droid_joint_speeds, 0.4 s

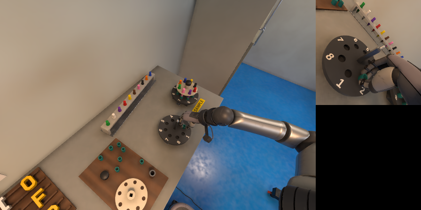R joints 129 112 45 128 -122 -56 26, 403 -336 55, 4 -1 -100, 100 0 4, 8, tips 13 29 104, 20 50 105, 5 51 105, -9 36 47. Torso joints 770. Base. Camera 354 31 630, 30 -54 -79, -82 -57 8

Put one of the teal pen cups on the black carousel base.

[0.00, -0.01, 0.00, -0.01, 0.00, 0.00, 0.00, 0.83, -0.003, -0.029, 0.006, 0.001, 0.017, 0.003, 0.000, 0.019, 0.006, 0.000, 0.000, 0.000, 0.000, 0.000, 0.000, 0.000]
